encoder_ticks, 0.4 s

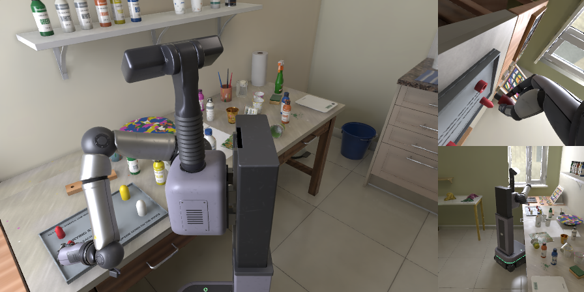R joints 119 -18 51 111 -120 -97 78, 433 52 73, 48 -77 -41, 85 52 3, 8, tips 13 25 104, 13 53 105, 5 38 53, -8 36 47. Torso joints 659. Base. Camera -37 577 784, 3 -83 -55, -100 -2 -2
3399,1840,2623,3309,678,948,2932,8,13,25,104,13,53,105,5,38,53,-8,36,47,659,0,0,2048

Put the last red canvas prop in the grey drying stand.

3355,1855,2587,3354,560,955,2938,0,15,41,99,15,37,99,5,38,53,-8,36,47,661,0,0,2048
